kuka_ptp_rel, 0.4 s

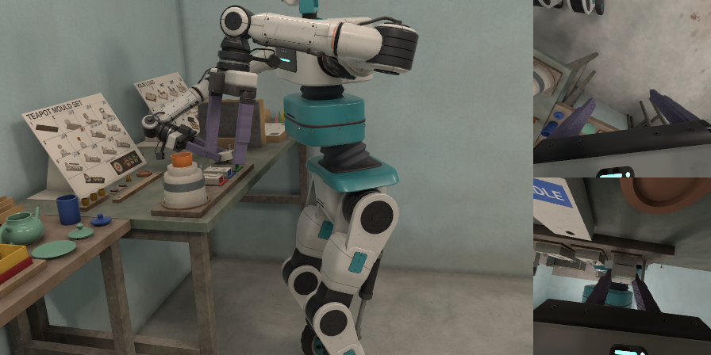R joints 64 42 -89 64 -47 111 53, 322 -218 67, -80 46 -38, -50 -87 0, 45. L joints 137 83 -121 116 -88 93 -134, 406 421 233, 20 6 -98, -26 97 0, 128. Torso joints 366. Base. Camera 571 1492 496, -22 -93 -29, -97 24 -6

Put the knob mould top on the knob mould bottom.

R: PTP_REL {A1 -0.32, A2 -0.47, A3 -0.11, A4 -0.98, A5 -0.10, A6 0.23, A7 -0.55}
R: GRIP(60.4)
L: PTP_REL {A1 -0.05, A2 -0.16, A3 -0.01, A4 -0.10, A5 0.05, A6 -0.05, A7 0.03}
